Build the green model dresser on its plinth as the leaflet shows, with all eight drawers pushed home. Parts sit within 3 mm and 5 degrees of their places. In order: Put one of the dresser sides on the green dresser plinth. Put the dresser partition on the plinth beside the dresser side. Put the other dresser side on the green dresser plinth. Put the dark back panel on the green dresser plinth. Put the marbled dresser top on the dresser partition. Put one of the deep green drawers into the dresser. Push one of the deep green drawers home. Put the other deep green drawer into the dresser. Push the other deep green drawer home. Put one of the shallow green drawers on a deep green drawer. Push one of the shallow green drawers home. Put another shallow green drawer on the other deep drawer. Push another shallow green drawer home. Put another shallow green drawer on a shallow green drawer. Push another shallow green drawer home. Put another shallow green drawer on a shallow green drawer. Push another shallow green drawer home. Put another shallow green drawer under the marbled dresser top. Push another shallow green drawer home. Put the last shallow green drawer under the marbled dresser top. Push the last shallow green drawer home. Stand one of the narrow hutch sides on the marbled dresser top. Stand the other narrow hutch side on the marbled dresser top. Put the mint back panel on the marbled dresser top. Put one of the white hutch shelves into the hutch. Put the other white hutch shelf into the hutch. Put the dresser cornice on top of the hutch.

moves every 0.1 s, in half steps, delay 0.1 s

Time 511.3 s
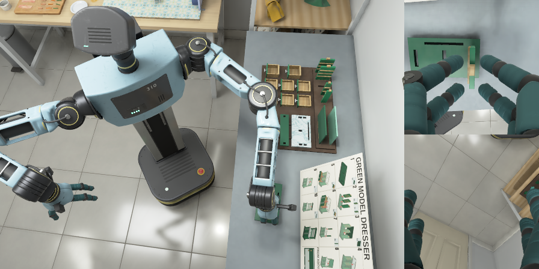C565 R379731301500600500589500546112t519434631i519566631m481566631r481434631e316690342 L543774299526596497480502402017t519517631i519484631m481484631r481516631e533706377

hold
L511498525
L523496549500498500500
L541494584
L553492607
L560492622500498500500
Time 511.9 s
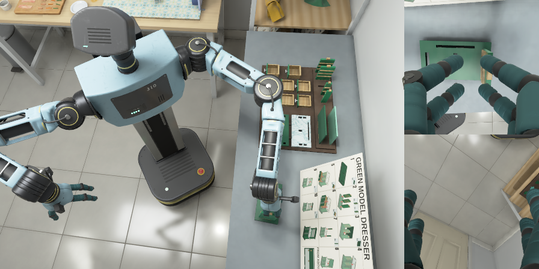C565 R379731301500600500589500546112t519434631i519566631m481566631r481434631e316690342 L547774308527596496481502402017t519517631i519484631m481484631r481516631e538705383

L561492627
L561492627
L561492627501498502500
L561494627
L561494627500496500500
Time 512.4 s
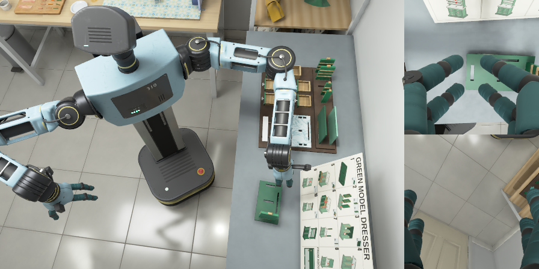C565 R379731301500600500589500546112t519434631i519566631m481566631r481434631e316690342 L560772334527596496482501402017t519516631i519484631m481484631r481516631e550703408

L560496628
L560496628
L561496627
L561496627503498500500
L561498627
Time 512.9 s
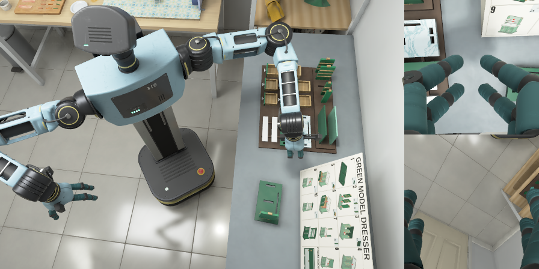C565 R379731301500600500589500546112t519434631i519566631m481566631r481434631e316690342 L573771360527596496483500401017t519516631i519484631m481484631r481516631e550704435

L560498628
L560498625500498500500
L560498625e452512586
L559500626500496500500
L559500626
